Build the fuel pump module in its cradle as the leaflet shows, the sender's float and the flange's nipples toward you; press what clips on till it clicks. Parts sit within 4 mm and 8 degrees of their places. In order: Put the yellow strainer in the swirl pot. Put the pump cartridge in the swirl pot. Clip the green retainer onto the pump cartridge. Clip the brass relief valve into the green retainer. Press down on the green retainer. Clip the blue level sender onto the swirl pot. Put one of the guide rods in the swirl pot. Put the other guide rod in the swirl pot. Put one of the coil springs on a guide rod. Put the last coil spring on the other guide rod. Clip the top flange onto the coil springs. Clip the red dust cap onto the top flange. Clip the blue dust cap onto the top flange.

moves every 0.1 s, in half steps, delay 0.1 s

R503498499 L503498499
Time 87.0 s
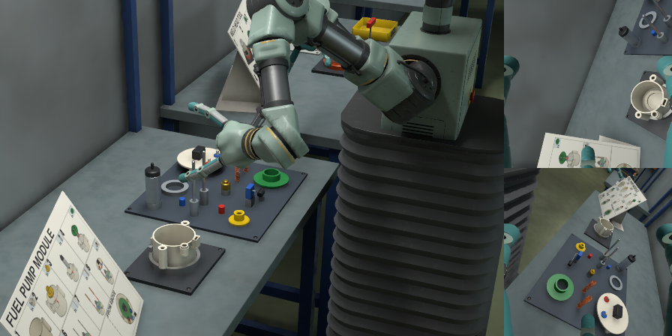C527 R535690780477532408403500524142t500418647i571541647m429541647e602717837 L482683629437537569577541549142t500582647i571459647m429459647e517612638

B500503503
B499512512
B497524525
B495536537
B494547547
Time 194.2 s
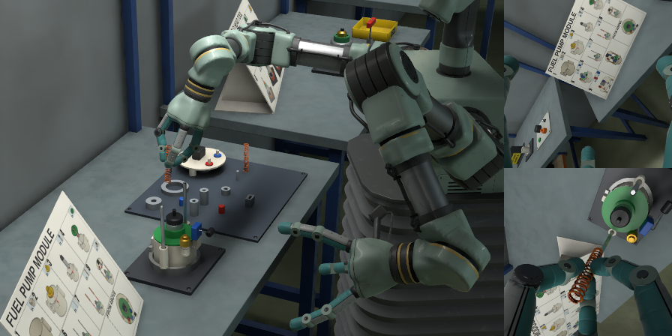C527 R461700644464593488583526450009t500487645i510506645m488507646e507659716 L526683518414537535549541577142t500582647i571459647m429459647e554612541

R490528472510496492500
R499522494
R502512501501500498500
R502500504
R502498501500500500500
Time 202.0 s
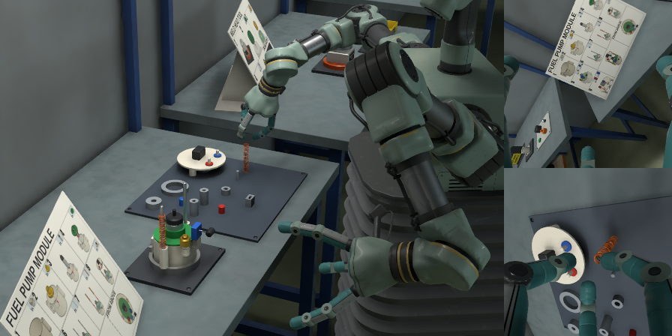C527 R503736763465591523542537417030t500477647i520512647m480511646e579669790 L527683519414537535549541577142t500582647i571459647m429459647e554612541

hold
hold
hold
R502498497
R501498496
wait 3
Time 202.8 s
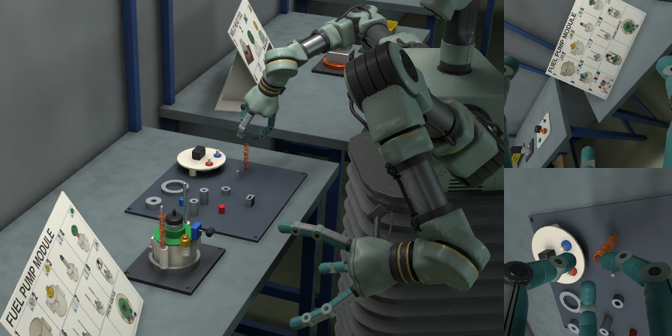C527 R502736763465591523542537417030t500477647i520512647m480511646e579669790 L527683519414537535549541577142t500582647i571459647m429459647e554612541

R503518499
R503540499
R503564499
R503572499
R503566499
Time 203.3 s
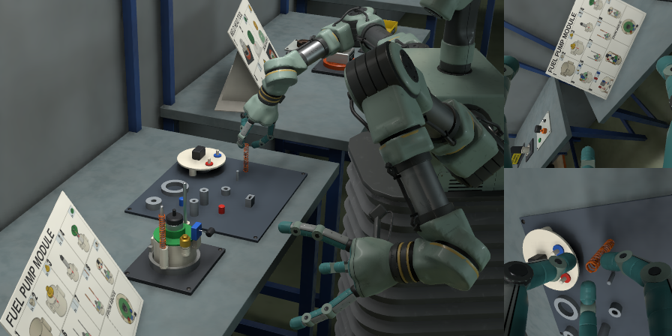C527 R502744763465591523542537417030t500477647i520512647m480511646e577670789 L527683519414537535549541577142t500582647i571459647m429459647e554612541

R503550499
R501526498
hold
hold
R503498499t500504500i496497500m503498500
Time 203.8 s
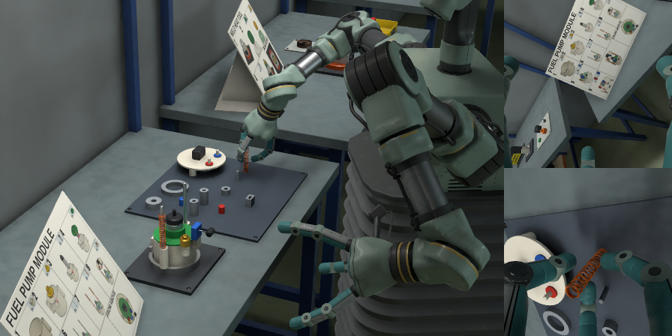C527 R502753763465591523542537417030t500477647i520512647m480511646e575673789 L527683519414537536549541577142t500582647i571459647m429459647e554612541

Rt500505500i495497500m504498500
Rt500505500m504498500
Rt500505500i495497500m504498500
Rt500505500i495497500m504497500
Rt500505500i495497500m504497500
Rt500505500i495497500m504497500
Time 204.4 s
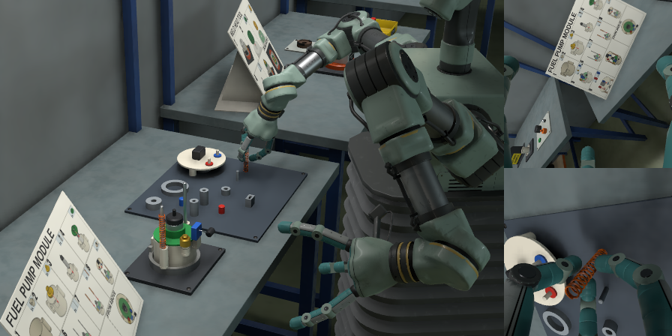C527 R502753763465591523542537417016t500485647i514508647m485509647e575673789 L526683519414537535549541577142t500582647i571459647m429459647e554612541

Rt500501499i498499498m501499499
Rt500505497i493496495m506497496
Rt500509495i488493492m512494493
R502496501t500510495i486492492m514492492
R503488499
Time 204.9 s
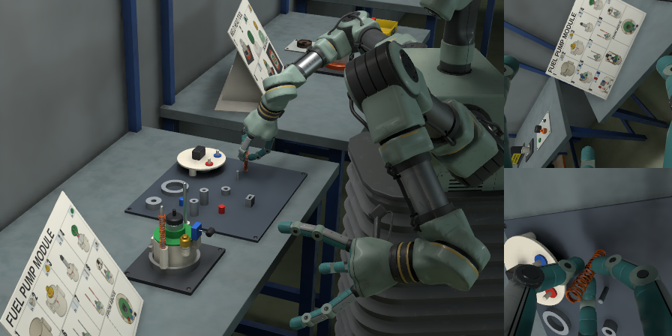C527 R502753763465591523542537417010t500488646i511506646m487507646e575673789 L527683519414537535549541577142t500582647i571459647m429459647e554612541

R502476501i487494493
R502464501500500500500i487495493
R502456501
R501456498
R501464498
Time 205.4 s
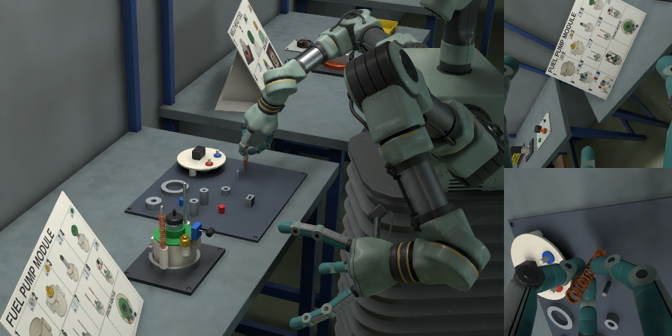C527 R502748763466591523541537417009t500488646i511505646m488507646e576671789 L527683519414537535549541577142t500582647i571459647m429459647e554612541

R501476498
hold
hold
hold
Ri487496494m512491493
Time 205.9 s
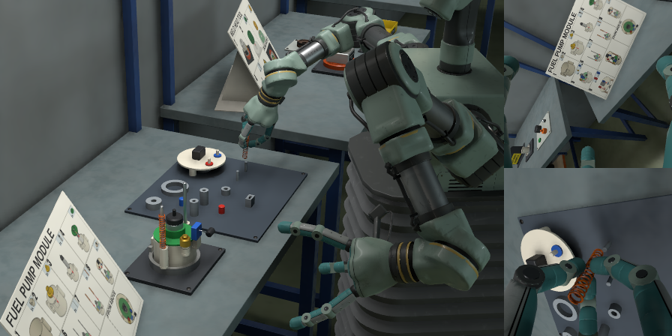C527 R502743762466591523542537417009t500488646i511505646m488507646e577670789 L526683519414537535549541577142t500582647i571459647m429459647e554612541

hold
R502498501
hold
hold
R497484486500496500500
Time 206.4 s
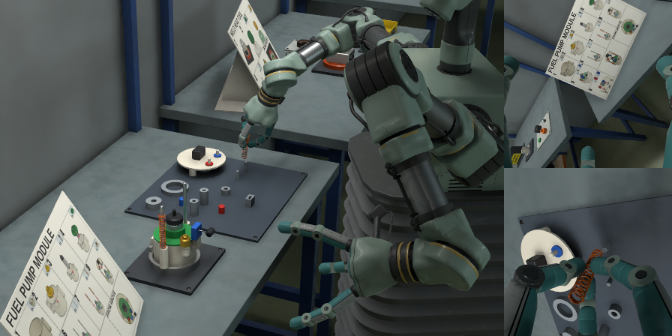C527 R502743763466591523542537417009t500488646i510505646m487507646e577670789 L527683519414537535549541577142t500582647i571459647m429459647e554612541

R493468468500490500500
R484450443498484499500
R477438424498478499500
R471432407498474499500e435500482
R469432401500472500500
